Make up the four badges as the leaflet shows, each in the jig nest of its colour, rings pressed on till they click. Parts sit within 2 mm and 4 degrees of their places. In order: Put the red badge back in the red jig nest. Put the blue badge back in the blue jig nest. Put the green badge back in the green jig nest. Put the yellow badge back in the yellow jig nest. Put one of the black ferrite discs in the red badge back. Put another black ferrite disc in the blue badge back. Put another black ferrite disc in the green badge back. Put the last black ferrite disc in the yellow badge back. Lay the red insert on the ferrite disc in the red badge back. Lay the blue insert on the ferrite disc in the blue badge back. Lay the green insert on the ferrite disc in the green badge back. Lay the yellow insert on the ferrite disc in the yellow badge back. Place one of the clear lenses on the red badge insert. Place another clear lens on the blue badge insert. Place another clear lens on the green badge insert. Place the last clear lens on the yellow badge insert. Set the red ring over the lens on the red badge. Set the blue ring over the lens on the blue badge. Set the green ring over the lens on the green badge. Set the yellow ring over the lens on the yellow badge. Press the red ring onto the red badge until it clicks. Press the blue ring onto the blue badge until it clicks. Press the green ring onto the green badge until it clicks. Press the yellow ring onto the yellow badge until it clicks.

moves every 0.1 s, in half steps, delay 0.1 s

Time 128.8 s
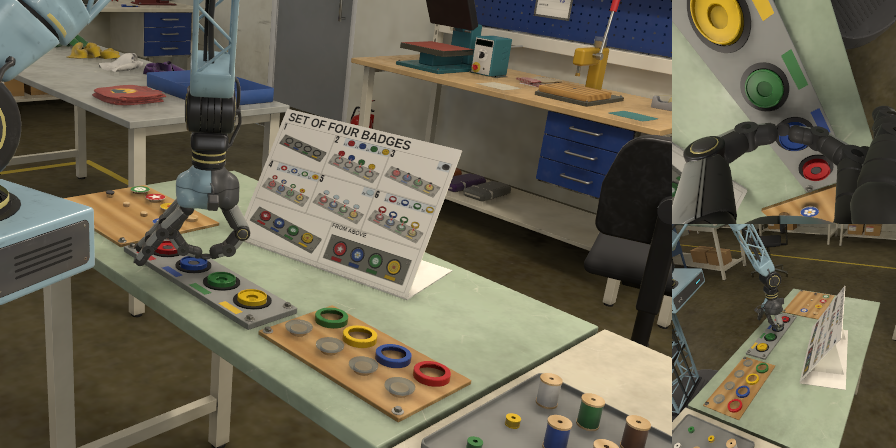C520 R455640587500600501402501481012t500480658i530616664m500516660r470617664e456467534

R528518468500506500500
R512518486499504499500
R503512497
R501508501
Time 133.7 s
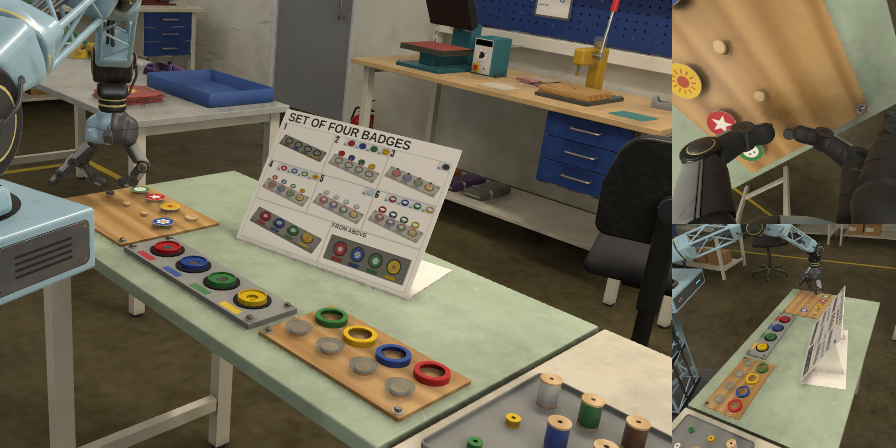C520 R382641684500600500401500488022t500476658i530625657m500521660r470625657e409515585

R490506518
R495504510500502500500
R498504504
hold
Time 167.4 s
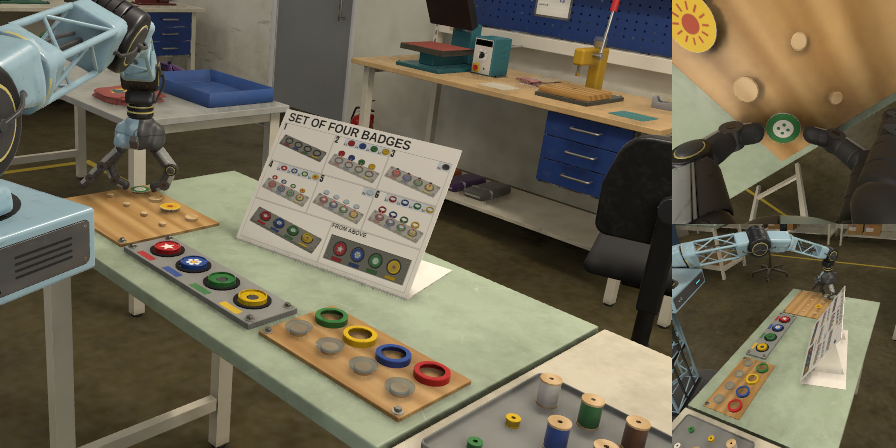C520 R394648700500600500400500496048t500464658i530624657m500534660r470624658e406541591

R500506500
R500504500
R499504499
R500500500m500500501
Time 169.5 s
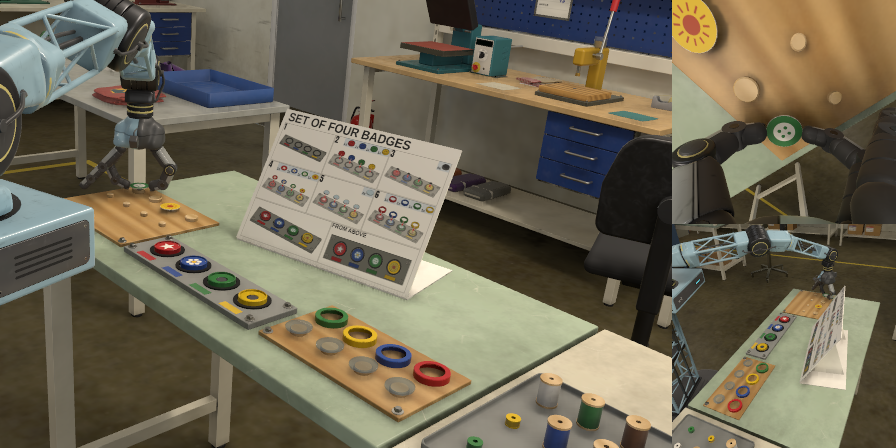C520 R394646700500600500400500496042t500467658i530622660m500532660r470622660e406539591

hold
R500498500
hold
R500498500
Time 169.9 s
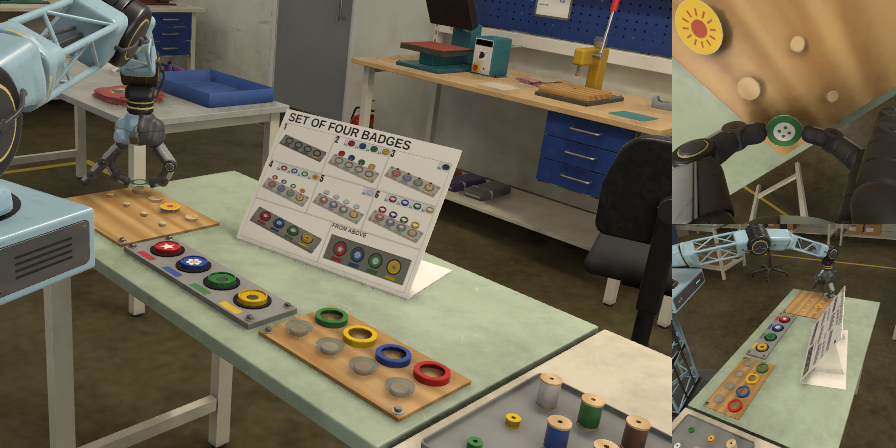C520 R394644700500600500400500496042t500467658i530621660m500532660r470621660e407538591

R502490496
R503482486
R510480464500498500500
R517484443
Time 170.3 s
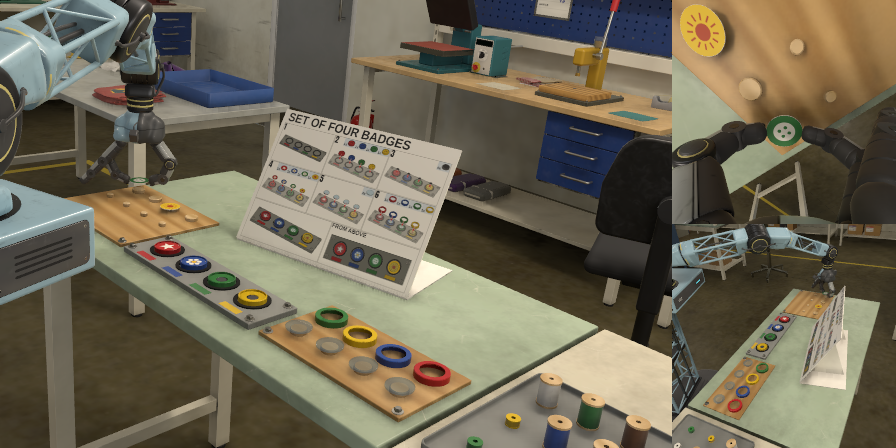C520 R395642698500600500400500496042t500467658i530621660m500532660r470621660e410530589

R524488426500498500500
R528494416
R533496406499498501500
R539498401499498501500
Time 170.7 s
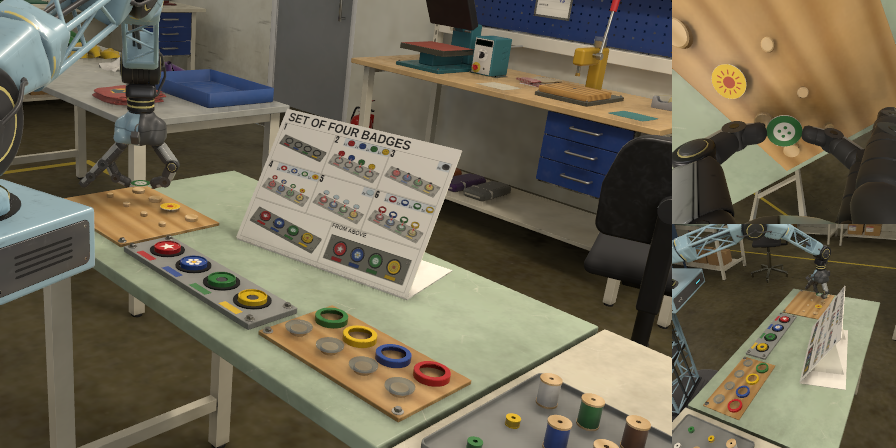C520 R400640681501600501400501494042t500467658i530621660m500532660r470621660e420509581

R543498397499498501500
R546498397499498501500
R549498400499496501500
R550500401
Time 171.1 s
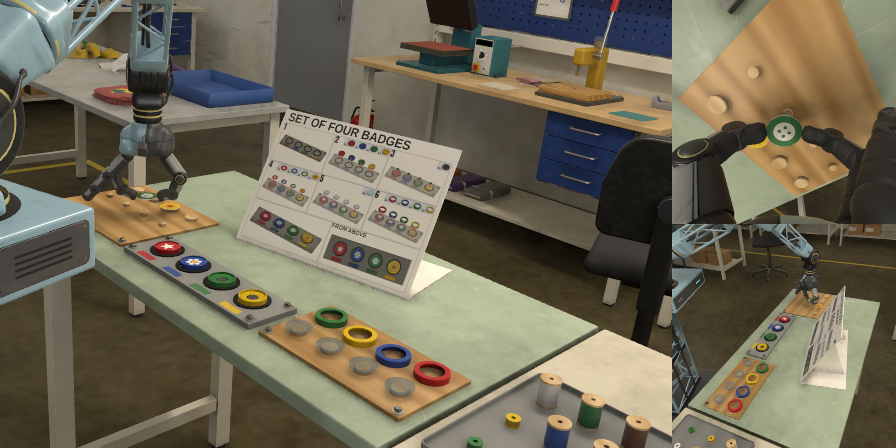C520 R410640659500600501400500493042t500467658i530621660m500532660r470621660e429493571

R551500403497498500500
R554500403497498500500
R557500403
R558500404499498501500
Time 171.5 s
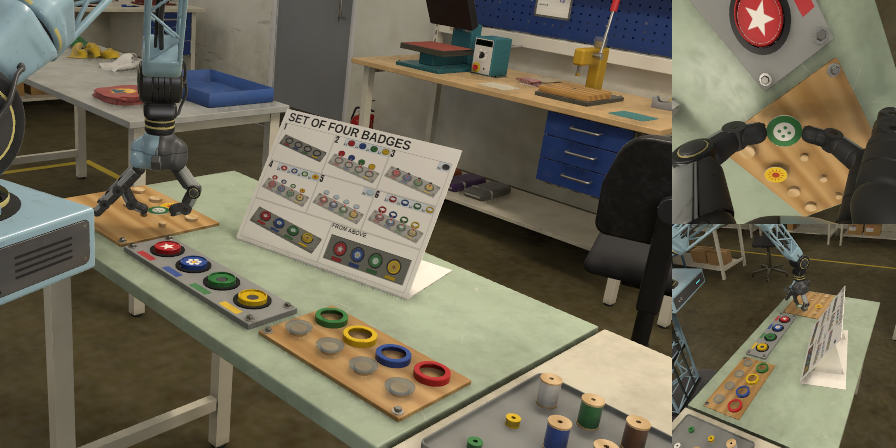C520 R422640638500600501400500491042t500467658i530621660m500532660r470621660e436482561

R558500407499496501500
R558500407
R561500407497498500500
R562498409
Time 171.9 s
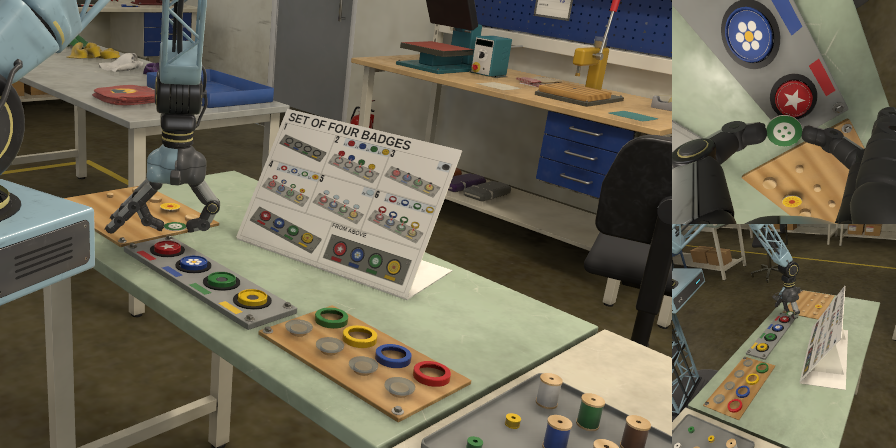C520 R433640620500600501401500489042t500467658i530621660m500532660r470621660e442476553

R562500409500498500500
R564500410500498500500
R565500412497498500500
R565502414
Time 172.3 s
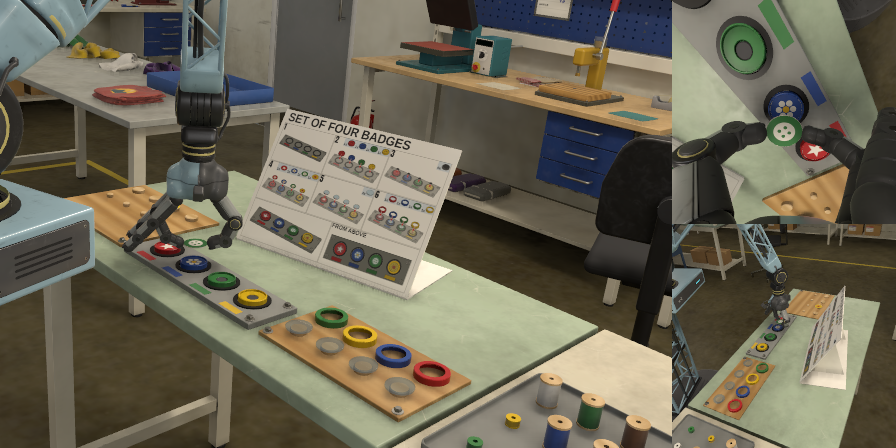C520 R449640597500600501401500487042t500467658i530621660m500532660r470621660e452469539

R556506425500498500500
R543510443500498500500
R525514465
R513518485
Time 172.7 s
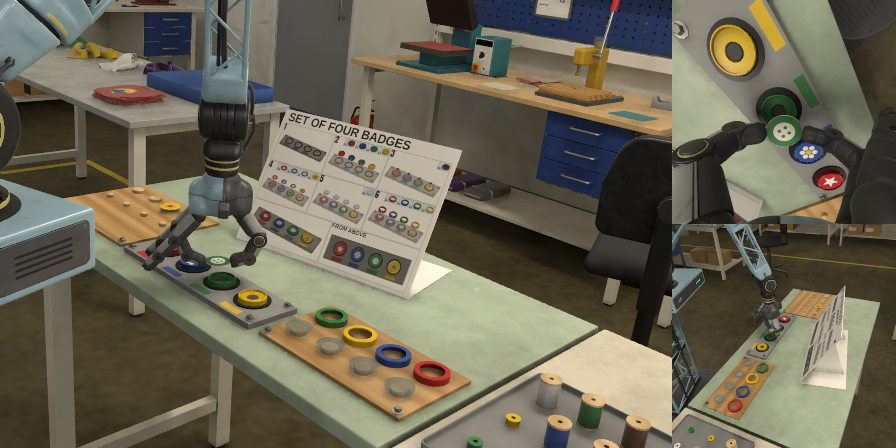C520 R460642582500600501401500486042t500467658i530621660m500532660r470621660e458468533

R504516496
R501510499
R500506500
hold
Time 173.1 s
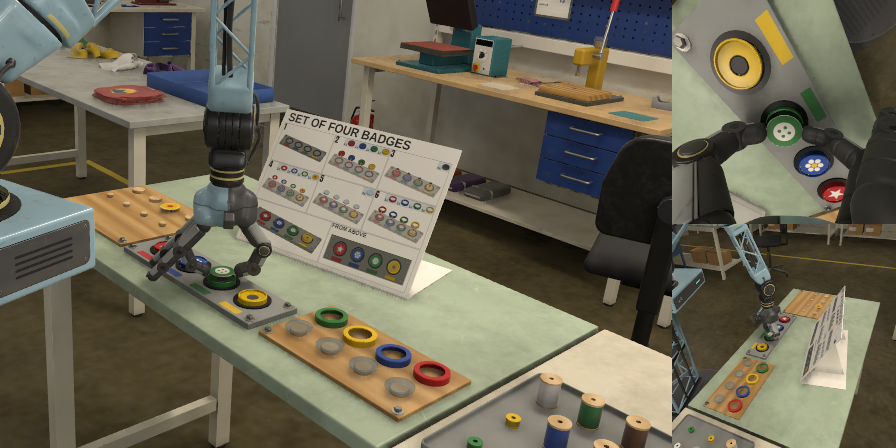C520 R461645581500600500401500486042t500467658i530621660m500532660r470621660e459470534

hold
hold
Rt500501500m500499499
Rt500501500m500499500
Rt500499500m500501500
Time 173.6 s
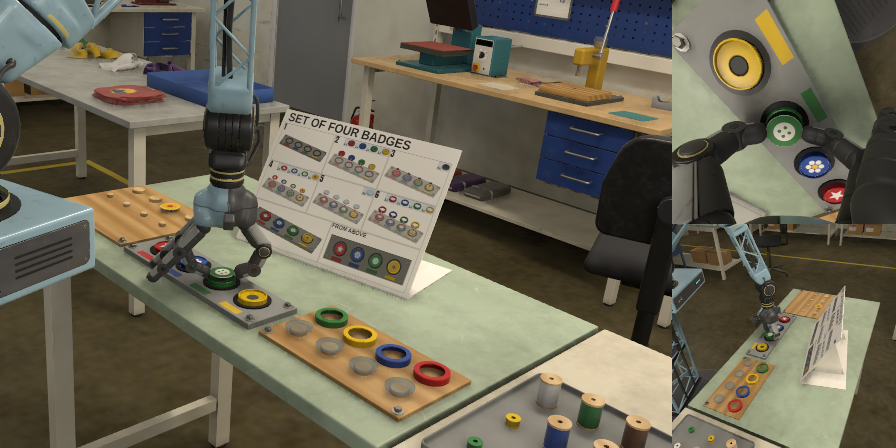C520 R461645581500600500401500486042t500467658i530621660m500532660r470621660e458470534

hold
Rt500498500m500501500
Rt500498500m500502500
Rt500496502m500504504
Ri500501499m500503503r500501499
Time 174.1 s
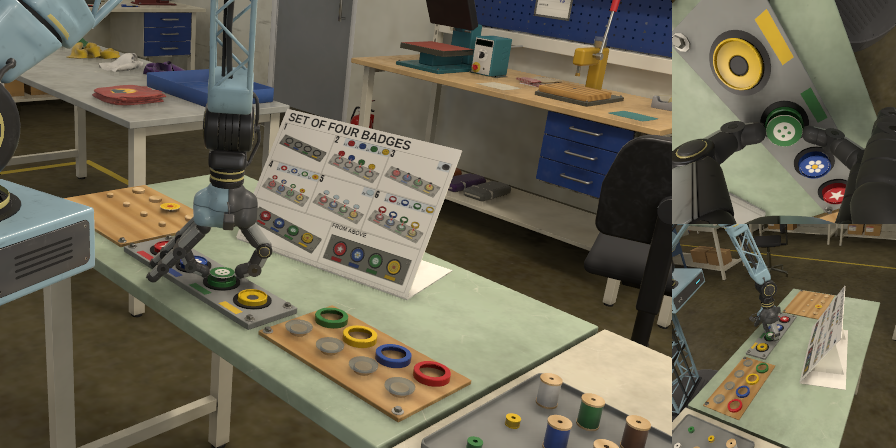C520 R461645581500600500401500486045t500465658i530621660m500533660r470621660e458470534

Ri500502498r500502498
Ri500503497r500503497
Rt500499501i500504496r500504496
Ri500505496r500505496
hold
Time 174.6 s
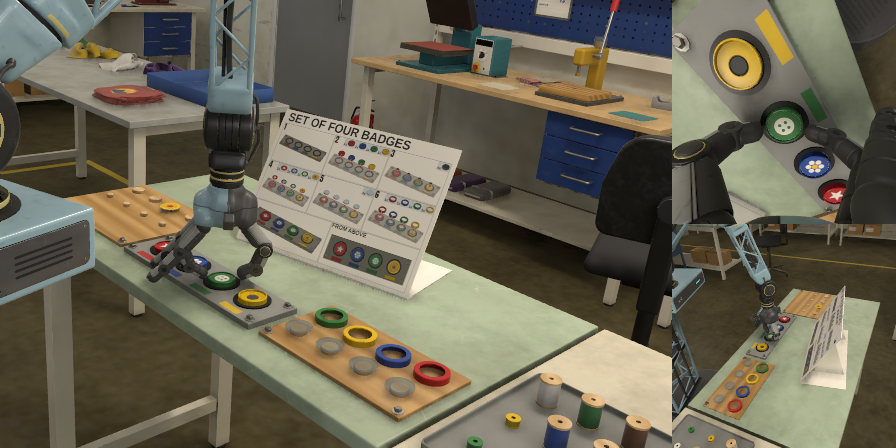C520 R461645581500600500401500486052t500462661i530621660m500537663r470621660e458470534

hold
R500488500
R499476501t500502497m500498497
R490476512t500501499i500499501m500498499r500499501
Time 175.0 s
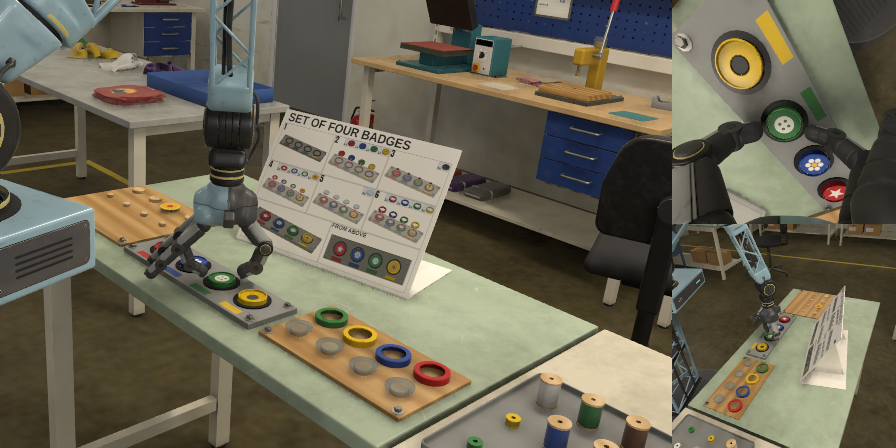C520 R461643581500600500401500486052t500462661i530625657m500537663r470625657e458469534

R479484530500502500500t500501499i500497503r500497502
R463492554500504500500t500500501i500499500m500499500r500499500
R450494572500504500500i500499501r500498501
R442496587500504500500i500499500m500499499r500498502
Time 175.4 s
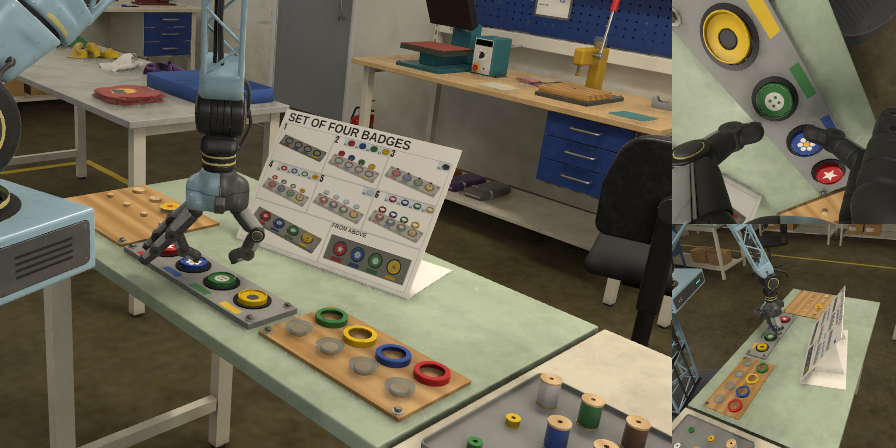C520 R453640592500600500401500488049t500463660i530621660m500534662r470622659e453468537

R442500593500504500500i500500499r500498502
R442500596500506500500t500500499i500504497m500500499r500503498
R443500597500506500500t500500498
R446500597500506500500
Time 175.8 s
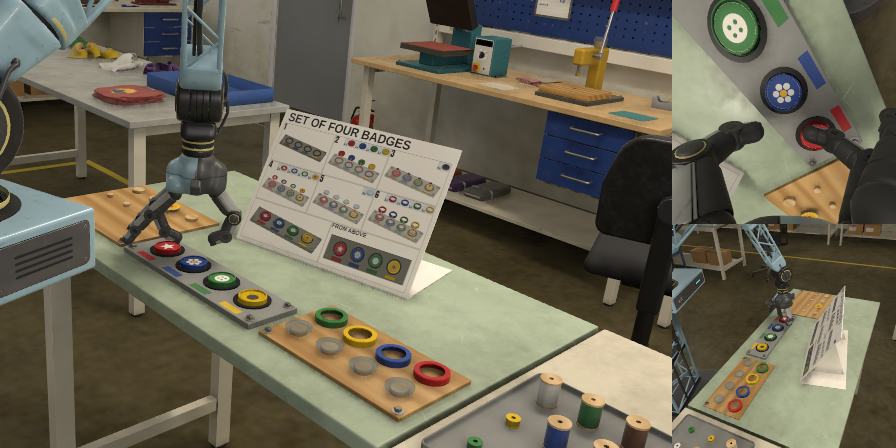C520 R440640613500600499400500492048t500463659i530624657m500534661r470624657e446474549

R449500597501506499500t500500499
R451500600503504500500
R453498602503506500500
R459500602500506500500
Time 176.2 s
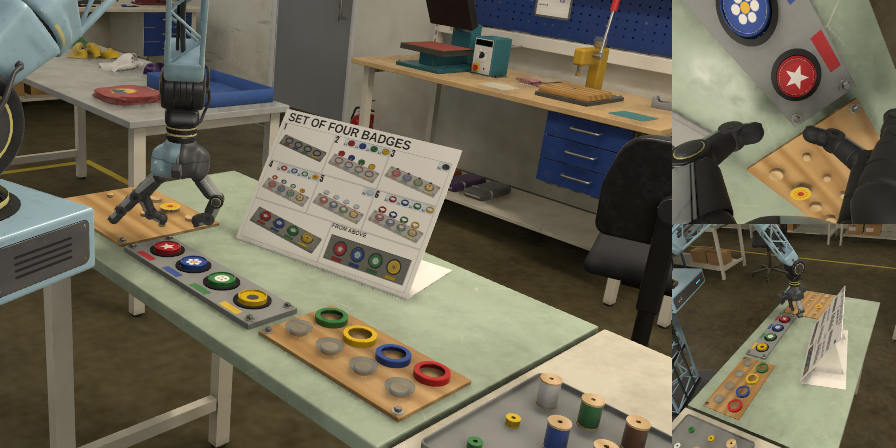C520 R429640635500600500400500497048t500463658i530625657m500534661r470625657e440483560

R461500605500506500500
R465500606503506500500
R471500607503506500500
R477502598501506499500
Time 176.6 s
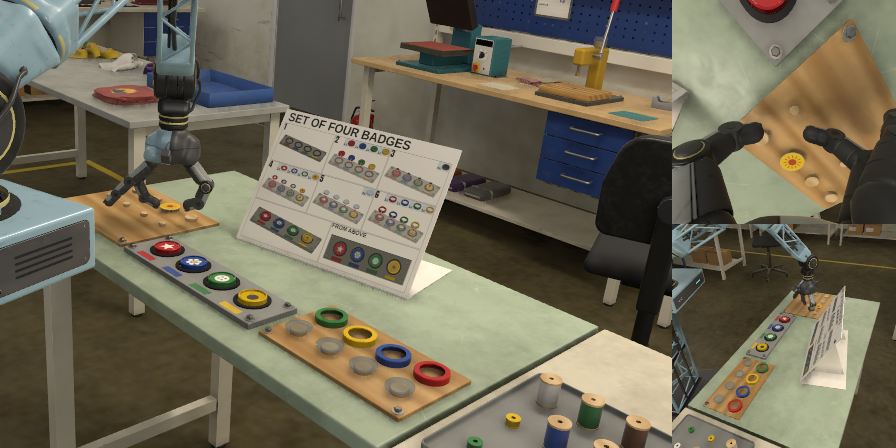C520 R422640658500600499400500501048t500463658i530625657m500534661r470625657e434495571

R482506586501504499500
R489506565503504500500
R496506542503504500500
R498506524503504500500
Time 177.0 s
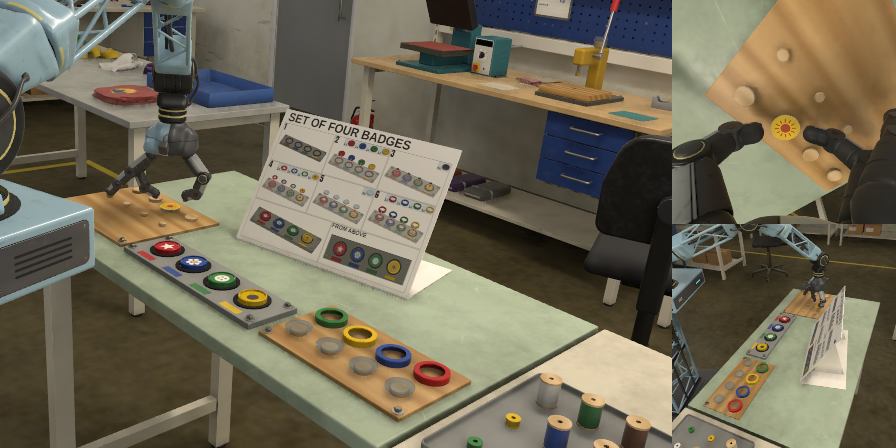C520 R419641673500600499400500505048t500463658i530625657m500534661r470625657e429507578

R497504511
R500502506501502499500
R501502501
R500502500
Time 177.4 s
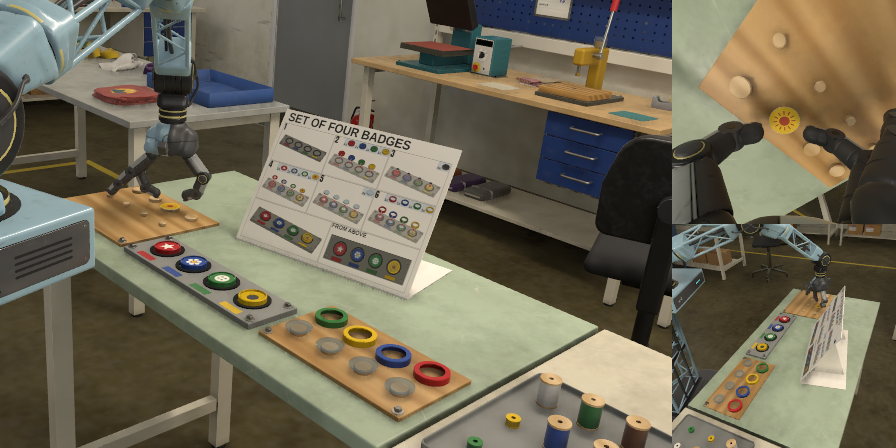C520 R418642675500600500400500507048t500463658i530625657m500534661r470625657e428508579

hold
hold
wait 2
R500504500
R499508499
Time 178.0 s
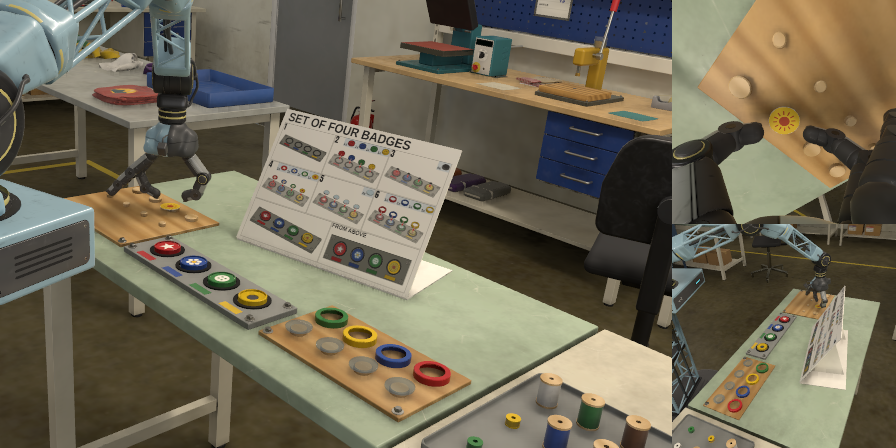C520 R418642675500600500400500506048t500463658i530625657m500534661r470625657e428508579

R500510497
R500510497
R500510497
R500510500
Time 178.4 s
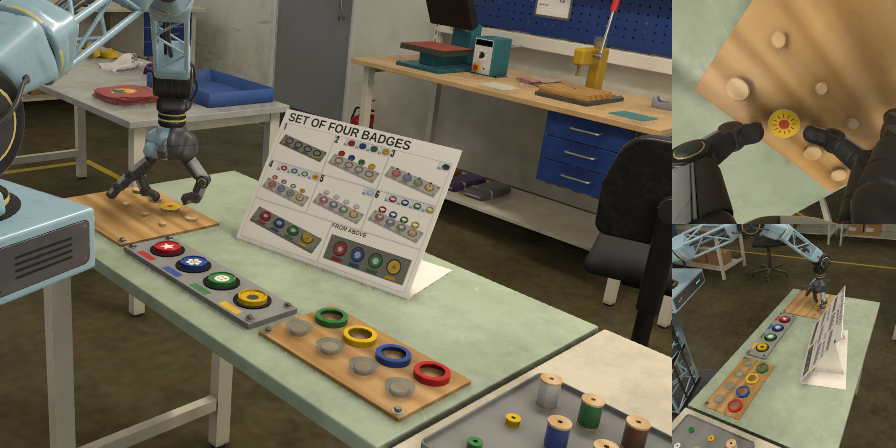C520 R418644674500600500400500506048t500463658i530625657m500534661r470625657e428509579

R500510500
R500510500
R500512500
R500510500
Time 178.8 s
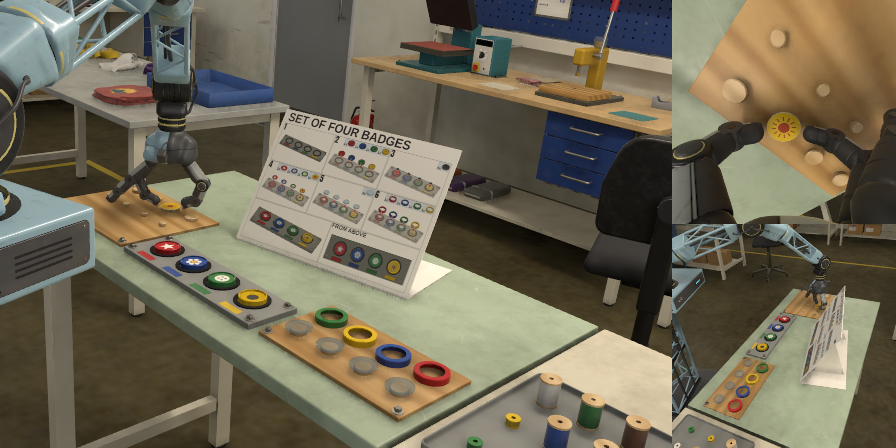C520 R418647674500600500400500506048t500463658i530625657m500534661r470625657e428511580

R501508499
R501506499
R499506499
R500504500
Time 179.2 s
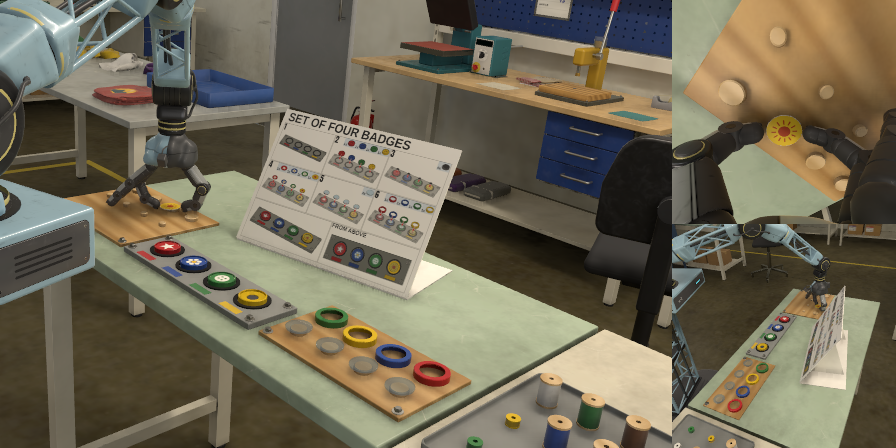C520 R418649674500600500400500506048t500463658i530625657m500534661r470625657e428512580

R500500500m500501500
hold
hold
Rm500501500
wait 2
Rt500501500m500499500
Rt500505500m500495500
hold
Rm500495500
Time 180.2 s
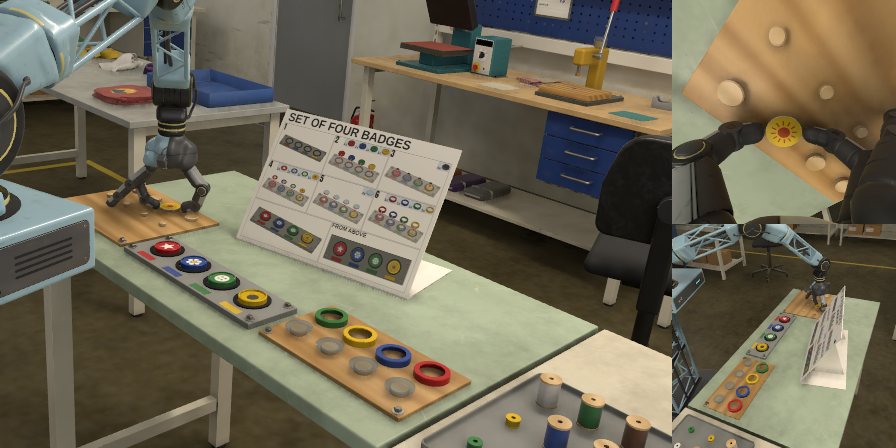C520 R418649674500600500400500506044t500465658i530625657m500532660r470625657e428512580

Rm500499500
Rt500502499i500497503r500498501
R500498500i500495504r500497502
R500494500i500495504r500497502
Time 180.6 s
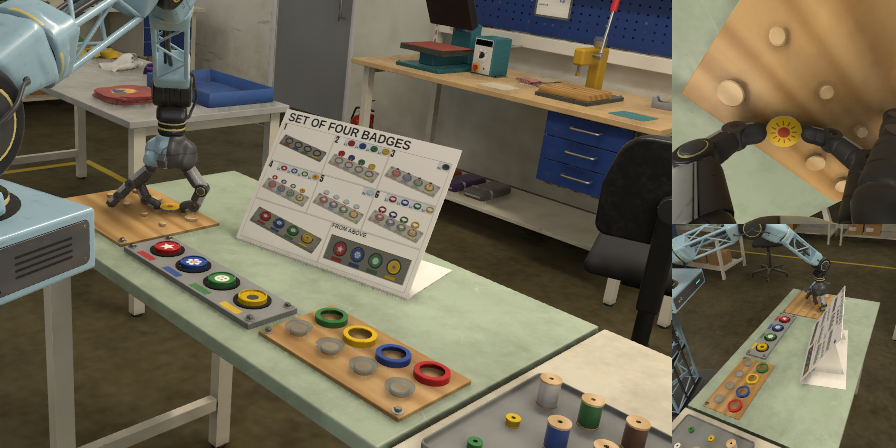C520 R418649674500600500400500506042t500467658i530622659m500532660r470622659e428512580

R500486500r500496503
R501480499i500498502
R501478499
R500484500
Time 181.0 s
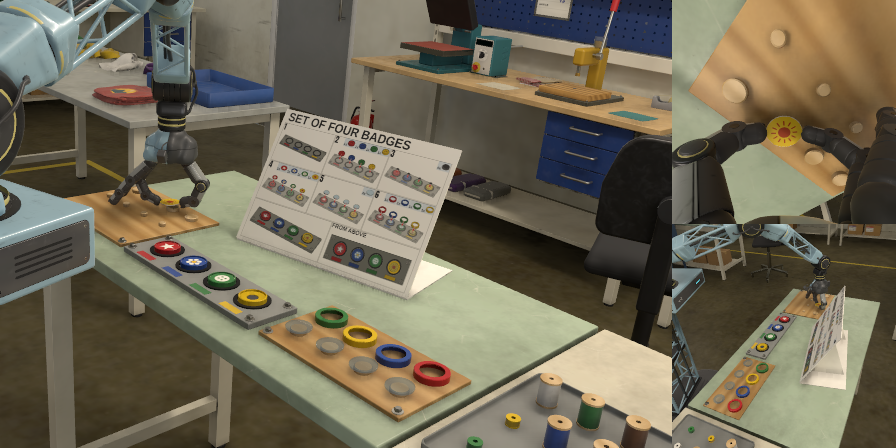C520 R418646674500600500400500506042t500467658i530619662m500532660r470619661e428510579

hold
hold
hold
R500492494500498500500
R503482486
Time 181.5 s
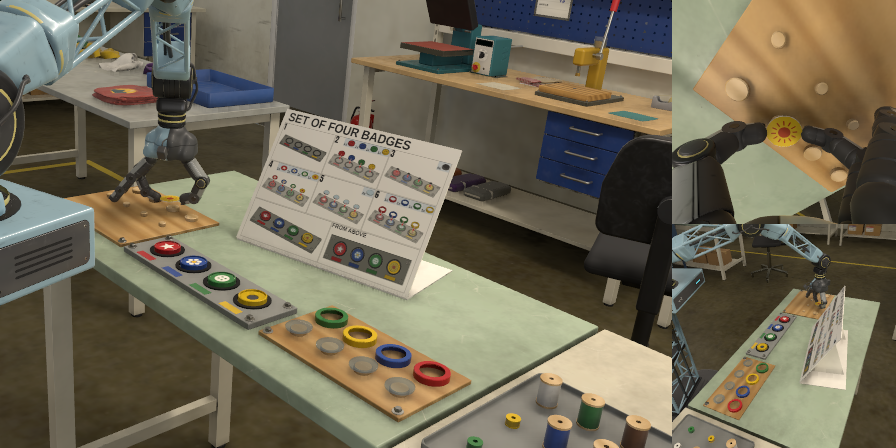C520 R418644674500600500400500506042t500467658i530618663m500532660r470619662e428508579

R510480466500498500500
R516484441499496501500
R524490417499496501500
R530494401500496500500
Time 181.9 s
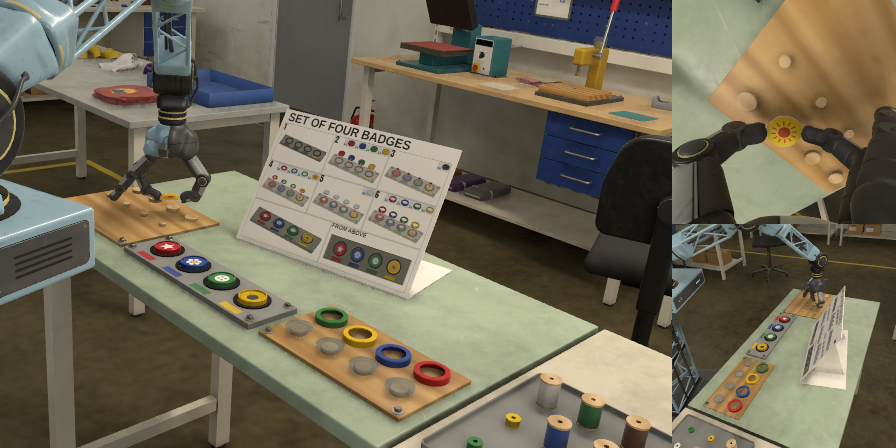C520 R420641667500600500400500504042t500467658i530618663m500532660r470619662e431502575

R536498395500496500500
R539498395499496501500
R543500397499494501500
R544500398
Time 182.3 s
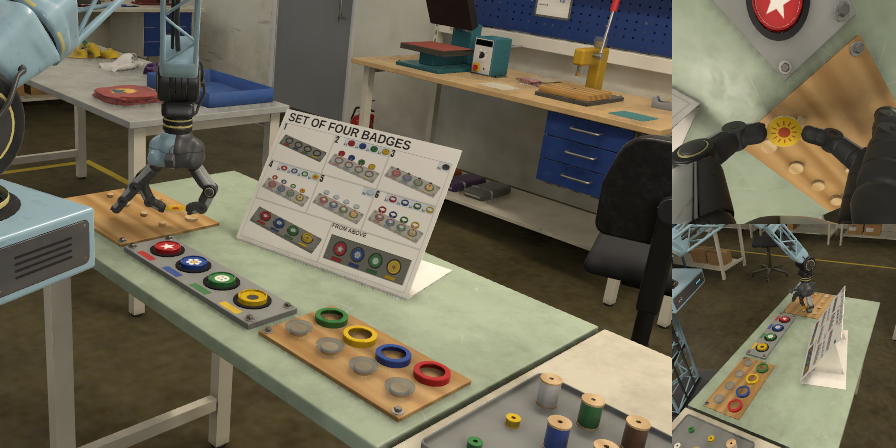C520 R429640642500600501400500501042t500467658i530618663m500532660r470619662e439485562

R547500401497496500500
R550500401497494500500
R554500403499494501500
R554500403499494501500
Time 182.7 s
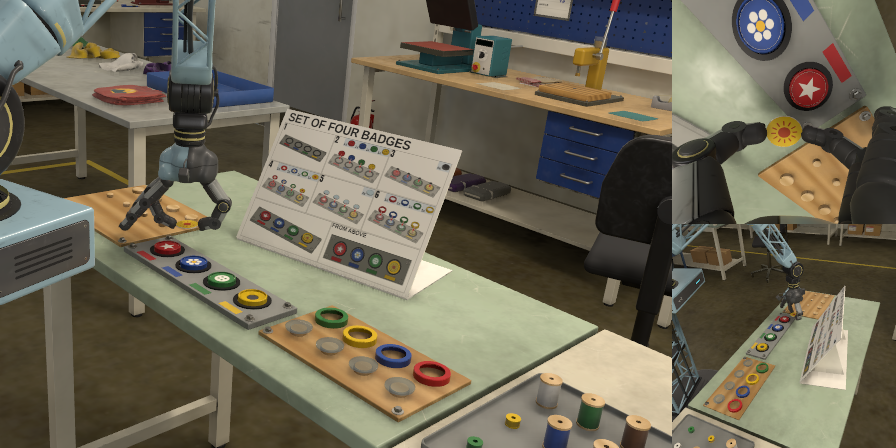C520 R438640623500600501400500497042t500467658i530618663m500532660r470619662e444478554

R555500404
R557500406499496499500
R560500406500494500500
R561498407499494501500
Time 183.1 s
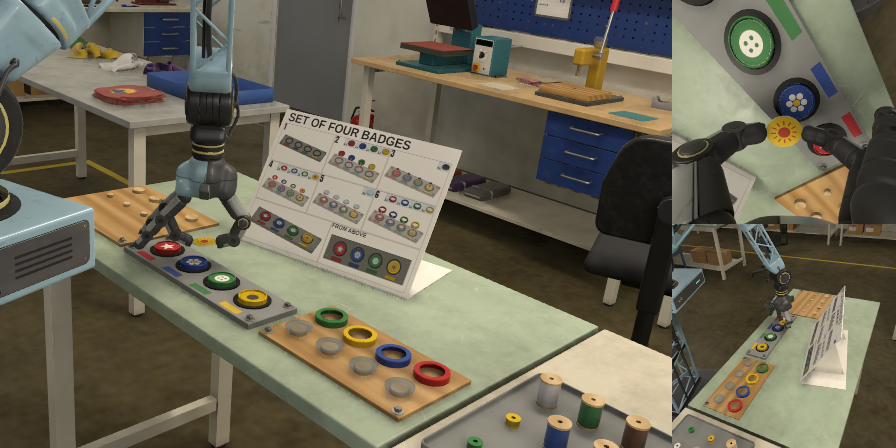C520 R450640602500600501400500493042t500467658i530618663m500532660r470619662e451471542

R562500409499496501500
R564500410499496499500
R565502412499496499500
R561504416
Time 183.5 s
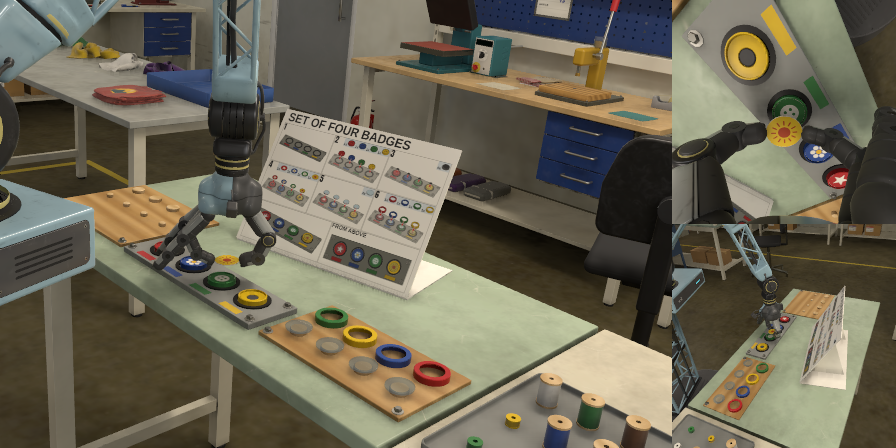C520 R466640579500600501401500489042t500467658i530618663m500532660r470619662e462466527

R550508431499498501500
R538510450500496500500
R522514471499496499500
R509518489
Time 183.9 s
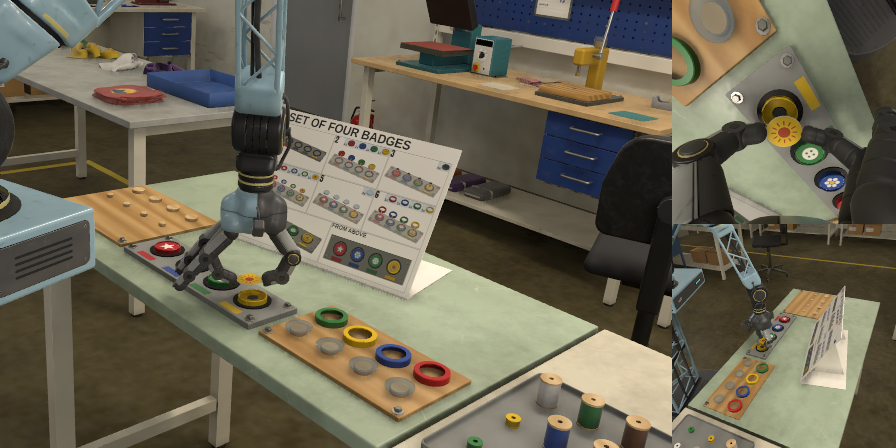C520 R476642566500600500401500486042t500467658i530618663m500532660r470619662e467467520

R501516499
R500508500
R500502500
hold
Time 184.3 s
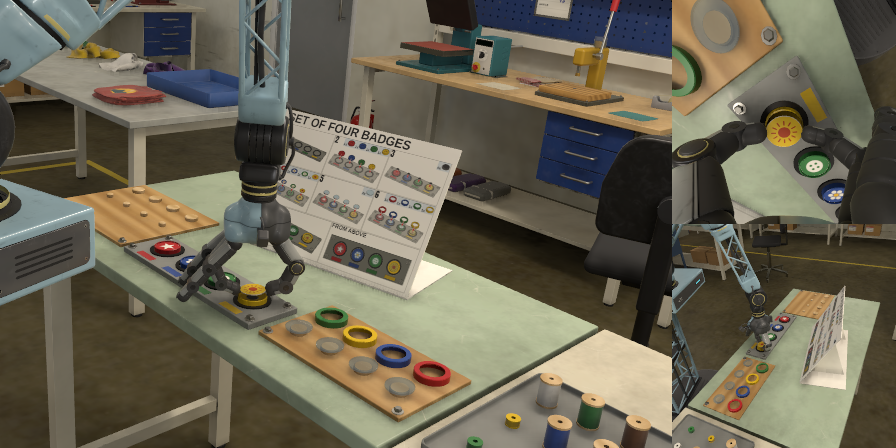C520 R476645565500600500401500486042t500467658i530618663m500532660r470619662e468468522

hold
hold
hold
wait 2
R500500500501498501500t500501500
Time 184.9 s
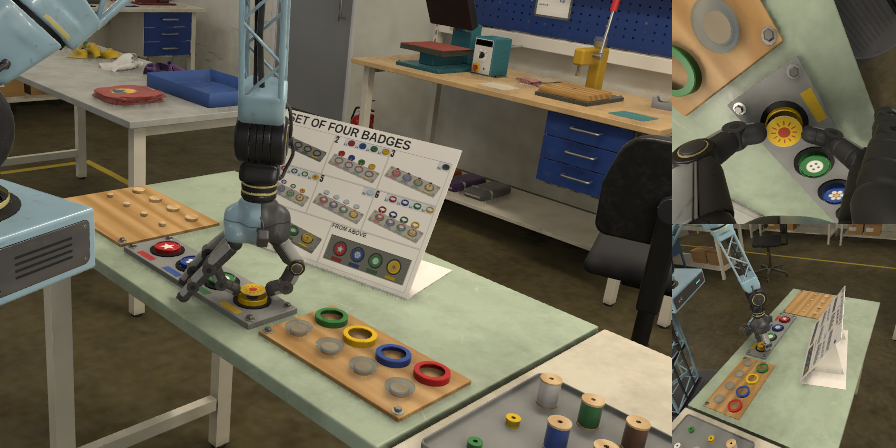C520 R476645565500600500401500486042t500467658i530618663m500532660r470619662e468468522

Rt500500499m500499500
R501500499500500500500t500499500m500501500
hold
Rt500498500m500502500
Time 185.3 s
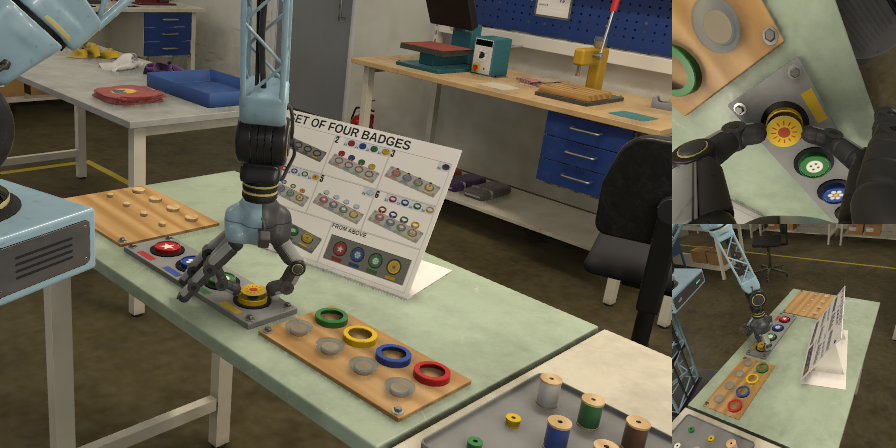C520 R477645565500600500401500485043t500466658i530618663m500532661r470619662e468468521

Rm500502500
Rt500496502m500504503
Ri500503497r500503498
Ri500505496m500502502r500504497
